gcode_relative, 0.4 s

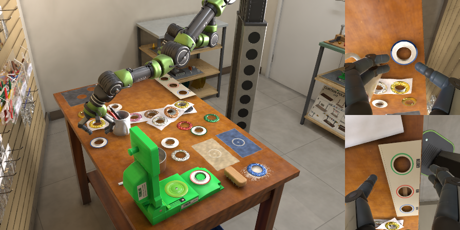R 350 67 59, -1 -1 -100, -86 -52 1, 112, tips 0 -65 146, 12 64 147, -12 64 147. L 610 677 52, -1 0 -100, 97 25 -1, 47, tips 0 33 129, 12 -32 130, -12 -32 130. Base. Camera 304 1769 827, 0 -85 -53, -100 -1 1

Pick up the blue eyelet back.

T1 G91 G1 X0.0 Y0.0 Z0.0 A0.0 B0.0 C0.0 S112.3
T2 G91 G1 X4.0 Y0.3 Z-33.4 A0.0 B0.0 C0.0 S47.4
